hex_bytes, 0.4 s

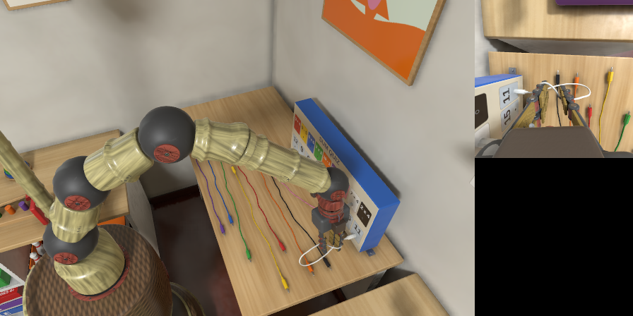R 228 899 476, 12 99 -6, -91 8 -41, 25. Camera 989, -4 72 69, 100 6 0

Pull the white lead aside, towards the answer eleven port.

6A17F173583C7B82B39F3
